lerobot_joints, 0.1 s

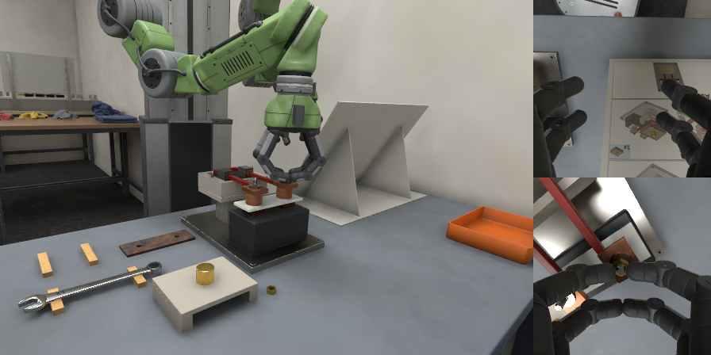R joints -30 13 19 79 123 144 83, 475 33 124, 0 0 -100, 33 94 0, 8, tips 18 -12 130, 18 12 130, -18 7 129, -18 -7 129. L joints -6 -62 61 114 121 147 48, 259 179 169, 0 0 -100, -20 98 0, 71, tips 18 44 147, 18 -43 146, -18 -44 147, -18 44 146. Torso joints 821. Base. Camera 948 -262 271, -86 45 -25, 46 89 5
{"right_j1.pos": -30.3, "right_j2.pos": 12.8, "right_j3.pos": 19.4, "right_j4.pos": 78.7, "right_j5.pos": 123.1, "right_j6.pos": 144.0, "right_j7.pos": 82.9, "right_grip.pos": 6, "right_thumb_x.pos": 18.0, "right_thumb_y.pos": -12.3, "right_thumb_z.pos": 129.8, "right_index_x.pos": 18.4, "right_index_y.pos": 11.6, "right_index_z.pos": 130.0, "right_middle_x.pos": -18.4, "right_middle_y.pos": 6.9, "right_middle_z.pos": 128.8, "right_ring_x.pos": -18.4, "right_ring_y.pos": -6.7, "right_ring_z.pos": 128.8, "left_j1.pos": -5.7, "left_j2.pos": -62.3, "left_j3.pos": 60.8, "left_j4.pos": 113.6, "left_j5.pos": 121.1, "left_j6.pos": 146.6, "left_j7.pos": 48.4, "left_grip.pos": 57, "left_thumb_x.pos": 18.4, "left_thumb_y.pos": 43.8, "left_thumb_z.pos": 146.6, "left_index_x.pos": 18.4, "left_index_y.pos": -43.5, "left_index_z.pos": 146.5, "left_middle_x.pos": -18.4, "left_middle_y.pos": -43.8, "left_middle_z.pos": 146.5, "left_ring_x.pos": -18.4, "left_ring_y.pos": 43.6, "left_ring_z.pos": 146.5, "t1.pos": 821.1, "forward.pos": 0.0, "left.pos": 0.0, "turn_left.pos": 0.0}

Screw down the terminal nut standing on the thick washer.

{"right_j1.pos": -29.9, "right_j2.pos": 12.7, "right_j3.pos": 16.2, "right_j4.pos": 83.0, "right_j5.pos": 121.2, "right_j6.pos": 146.3, "right_j7.pos": 110.6, "right_grip.pos": 0, "right_thumb_x.pos": 18.1, "right_thumb_y.pos": -10.4, "right_thumb_z.pos": 128.8, "right_index_x.pos": 18.4, "right_index_y.pos": 7.1, "right_index_z.pos": 128.0, "right_middle_x.pos": -18.4, "right_middle_y.pos": 5.4, "right_middle_z.pos": 128.3, "right_ring_x.pos": -18.4, "right_ring_y.pos": -5.2, "right_ring_z.pos": 128.3, "left_j1.pos": -5.7, "left_j2.pos": -62.4, "left_j3.pos": 60.8, "left_j4.pos": 113.6, "left_j5.pos": 121.1, "left_j6.pos": 146.6, "left_j7.pos": 48.3, "left_grip.pos": 57, "left_thumb_x.pos": 18.4, "left_thumb_y.pos": 44.0, "left_thumb_z.pos": 146.6, "left_index_x.pos": 18.4, "left_index_y.pos": -43.7, "left_index_z.pos": 146.5, "left_middle_x.pos": -18.4, "left_middle_y.pos": -43.6, "left_middle_z.pos": 146.5, "left_ring_x.pos": -18.4, "left_ring_y.pos": 43.9, "left_ring_z.pos": 146.5, "t1.pos": 820.9, "forward.pos": 0.0, "left.pos": 0.0, "turn_left.pos": 0.0}
